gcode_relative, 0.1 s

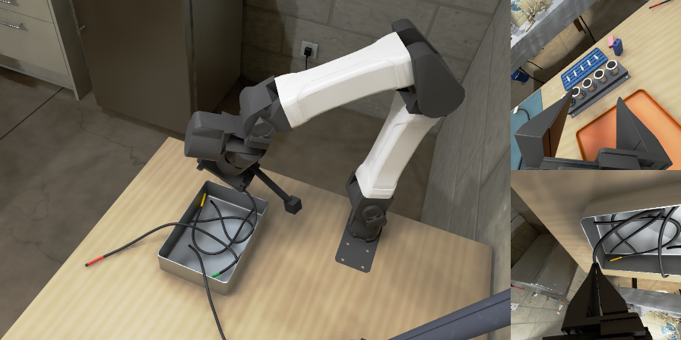R 315 -231 886, 43 -31 -85, 8 95 -31, 3. L 290 314 904, 82 -17 -55, -50 -67 -55, 75. Camera 98 302 1545, 22 -65 -73, -92 -38 6

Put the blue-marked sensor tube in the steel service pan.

T1 G91 G1 X6.1 Y3.4 Z-12.5 A-2.5 B0.8 C3.9 S0.0
